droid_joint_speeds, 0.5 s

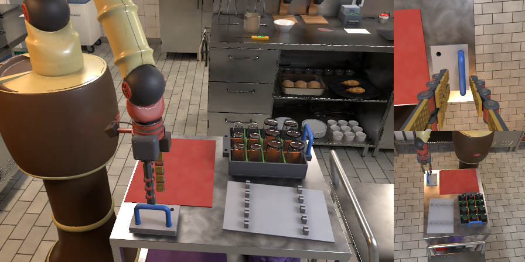R joints 53 22 37 87 0 34 -46, 370 -453 131, 0 0 -100, -12 -99 0, 34. Torso joints 415. Base. Camera 461 -1072 699, 2 84 -54, 100 -2 0

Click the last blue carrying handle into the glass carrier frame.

[0.02, 0.00, 0.00, 0.00, 0.02, 0.00, -0.05, 0.75, 0.000, 0.000, 0.000, 0.000]
